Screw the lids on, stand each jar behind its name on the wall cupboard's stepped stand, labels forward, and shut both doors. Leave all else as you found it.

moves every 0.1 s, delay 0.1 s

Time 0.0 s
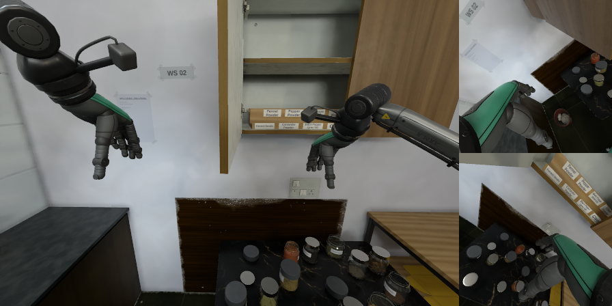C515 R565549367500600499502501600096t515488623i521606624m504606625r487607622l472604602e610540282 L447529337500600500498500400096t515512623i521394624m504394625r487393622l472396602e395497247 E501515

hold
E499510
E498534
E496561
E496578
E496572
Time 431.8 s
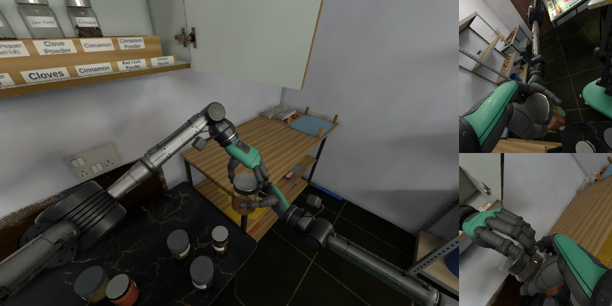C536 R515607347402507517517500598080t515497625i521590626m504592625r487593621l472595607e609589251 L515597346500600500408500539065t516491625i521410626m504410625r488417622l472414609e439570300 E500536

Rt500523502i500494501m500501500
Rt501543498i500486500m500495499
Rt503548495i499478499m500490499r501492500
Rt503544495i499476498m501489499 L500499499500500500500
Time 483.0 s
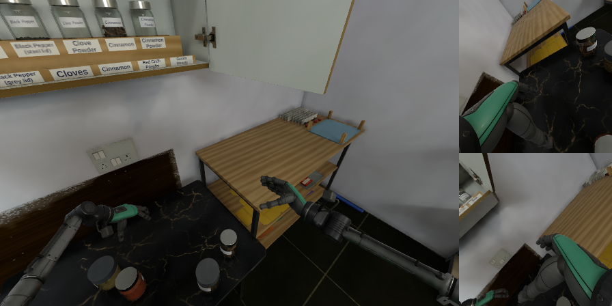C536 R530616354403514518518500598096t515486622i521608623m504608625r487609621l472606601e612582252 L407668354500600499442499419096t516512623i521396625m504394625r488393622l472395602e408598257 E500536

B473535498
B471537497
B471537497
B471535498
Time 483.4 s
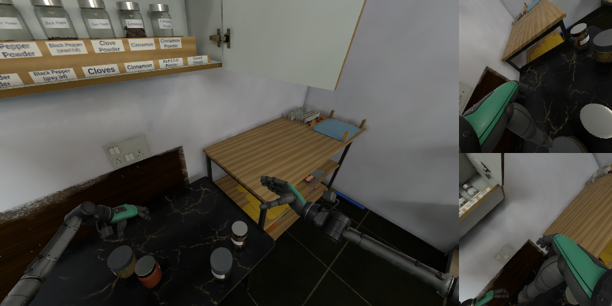C536 R531615354403515518518500598096t515486622i521608623m504608625r487609621l472606601e614582254 L408668355500600500442500419096t516512623i521396625m504394625r488393622l472395602e410598259 E500535

B474532499
B477527499
B482522499
L502500502500500500500 B488515499
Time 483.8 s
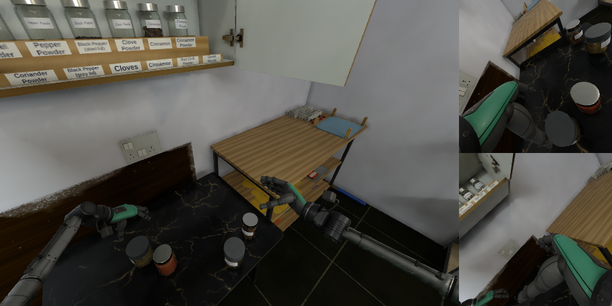C535 R531615354403515518518499598096t515486622i521608623m504608625r487609621l472606601e614582255 L408668355500600500442500419096t516512623i521396625m504394625r488393622l472395602e411598260 E500535

B494508499
hold
hold
hold
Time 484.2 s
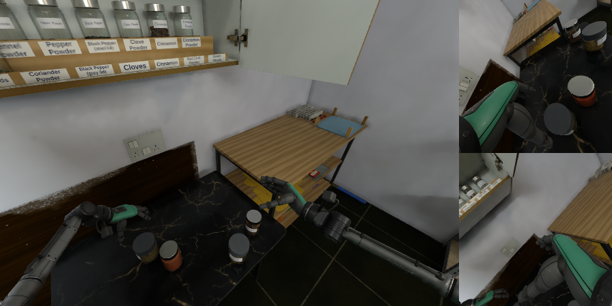C536 R531615354403515518518500598096t515486622i521608623m504608625r487609621l472606601e614582254 L408668355501600500442500419096t516512623i521396625m504394625r488393622l472395602e411598259 E500535

hold
hold
hold
hold
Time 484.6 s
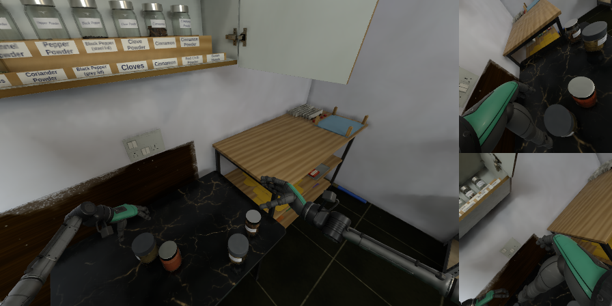C536 R531615354403515518518500598096t515486622i521608623m504608625r487609621l472606601e614582254 L408668355500600500442500419096t516512623i521396625m504394625r488393622l472395602e410598259 E500536

hold
hold
hold
hold
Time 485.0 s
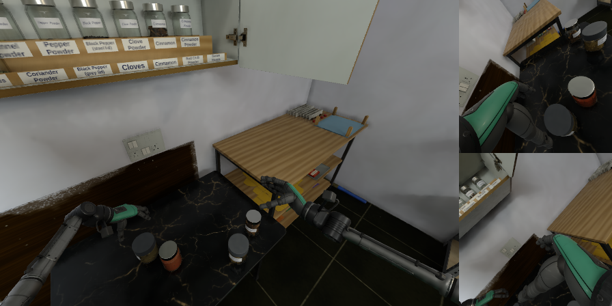C536 R531615354403515518518500598096t515486622i521608623m504608625r487609621l472606601e614582254 L408668355500600500442500419096t516512623i521396625m504394625r488393622l472395602e410598259 E500536

R499501500 L500502500
R500508500e501505502 L500508500e500508500
R500517500e503512504 L500516500e500517500
R501525500e503519504 L500525500e499524500
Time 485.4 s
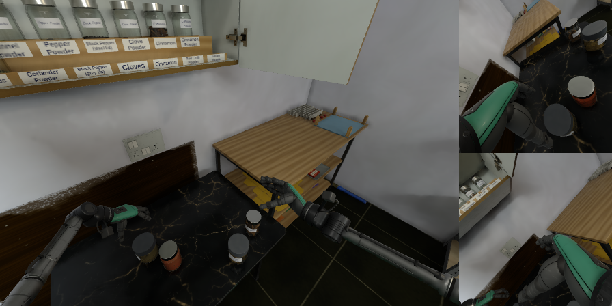C536 R530616354403515518518500598096t515486622i521608623m504608625r487609621l472606601e614582254 L408668355500600500442500419096t516512623i521396625m504394625r488393622l472395602e410598259 E500536

R500526500e502521503 L500526500e499525500
R500524500e502520503 L500524500e500523500
R500519500e502518503 L500519500e499522499
R500511500e504513502 L500511500e497519497
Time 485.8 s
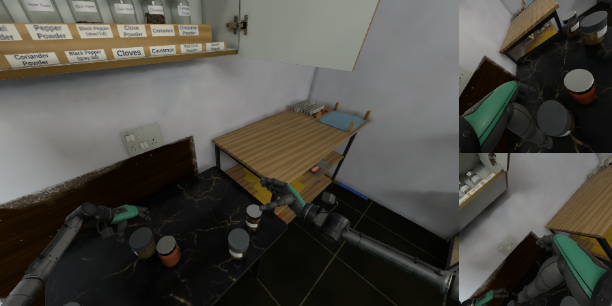C536 R530617353403515518518500598096t515486622i521608623m504608625r487609621l472606601e614581255 L408670354500600500442500419096t516512623i521396625m504394625r488393622l472395602e410598258 E500536

R500503500
hold
hold
hold
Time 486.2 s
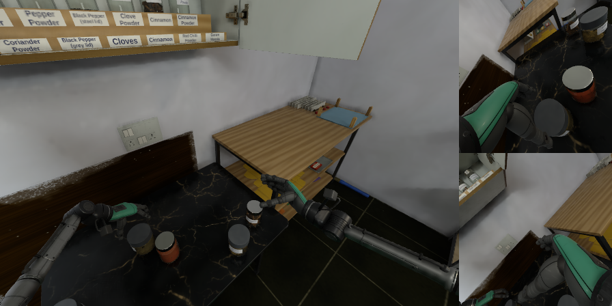C536 R531614353403515518518500598096t515486622i521608623m504608625r487609621l472606601e615579255 L408667353500600500442500419096t516512623i521396625m504394625r488393622l472395602e409598257 E500536

hold
hold
hold
L500500500
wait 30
L500505499t500498501i500501500m500502500r500503500l500502501
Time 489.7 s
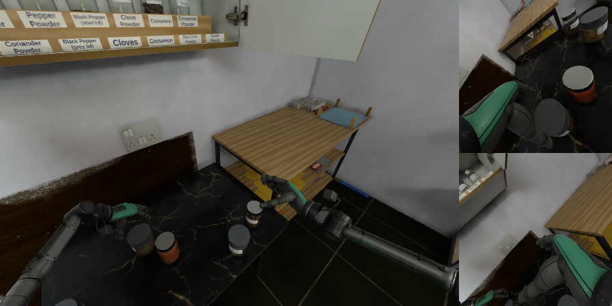C536 R531615353403515518518500598096t515486622i521608623m504608625r487609621l472606601e615579255 L408667353500600500442500419096t516512623i521396625m504394625r488393622l472395602e410598257 E500536

L501511499t500503499i500495498m500497499r500497498l500497498
L502520498t500508496i500488494m500492496r500492496l500494496
L502526498l500493495
L501527499m500496498
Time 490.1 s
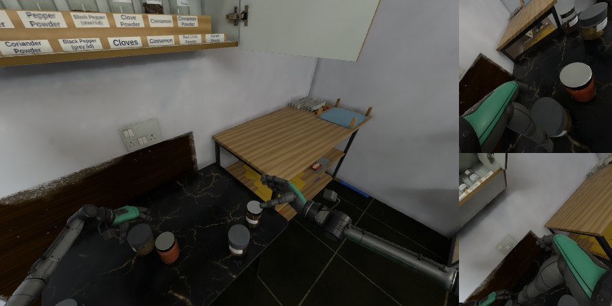C536 R531615353403515518518500598096t515486622i521608623m504608625r487609621l472606601e615579255 L408673353500600500442500419096t516518620i521392623m504389623r488388619l472391599e411598258 E500536

L501524500
L500517500
L500510499
Lt500500499
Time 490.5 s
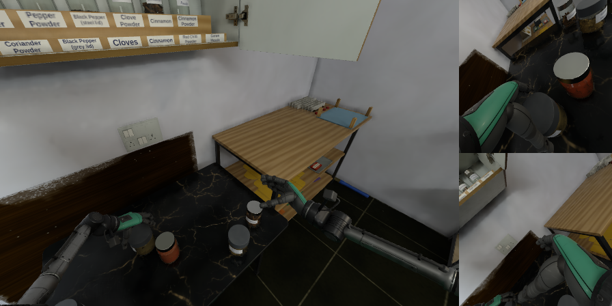C536 R531615353403515518518500598096t515486622i521608623m504608625r487609621l472606601e615579255 L409682352500600500441500419096t515519620i521389622m504387622r488386618l472391599e415598263 E500536

hold
hold
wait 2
Lt500498501i500506502m500503501r500503502l500507504
Lt499493504i500513503m500509504r500509504l500511507
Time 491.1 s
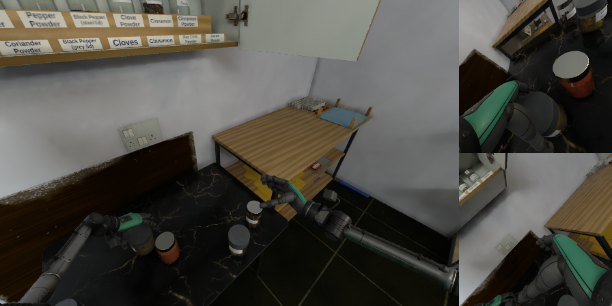C536 R531615353403515518518500598096t515486622i521608623m504608625r487609621l472606601e615579255 L408683352500600500441500419096t516519619i521390622m504387622r488386618l472391599e415598264 E500536

Lt499490505i500514502m500512503r500513503l500511506
Lt500490504i500512500m500511502r500512502l500509504
Lt500489502i500506500m500510501r500511500l500508503
Lt500501499i500498500m500512500r500512500
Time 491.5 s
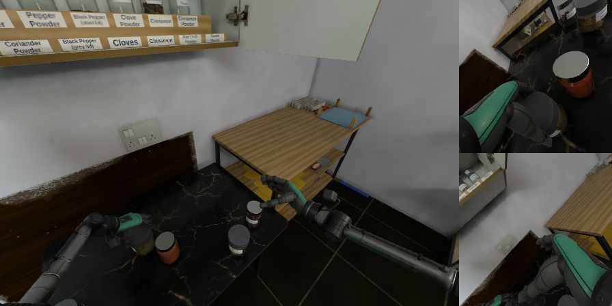C536 R531615353403515518518500598096t515486622i521608623m504608625r487609621l472606601e615579255 L408683352500600500442500419092t515509624i521405625m504400625r488401622l473406607e415598264 E500536

Lt500496501i500507501m500501500r500506500l500499500
Lt500477504i500518501m500503500l500498500
Lt501456502i499524500m500507500
Lt501453500i499526499m500510500
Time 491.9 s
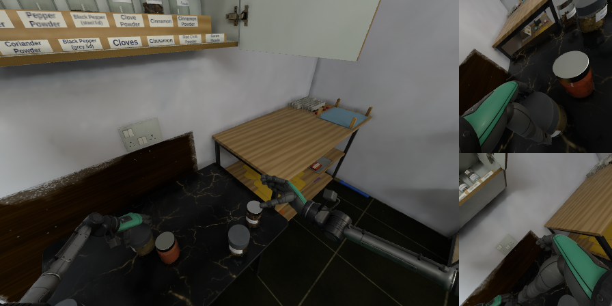C536 R531615353403515518518500598096t515486622i521608623m504608625r487609621l472606601e615579255 L408683352500600500442500419087t515508624i521406625m504404625r488409622l472407608e415598264 E500536

Lt502452499i499531498m501515499r500507500l500501500
Li499532498m501516499l500503501
Lt501455499r500508500l500503501
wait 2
R499497501499502499500t500495497i500505497m500505497r500505497l500505497 L500494501
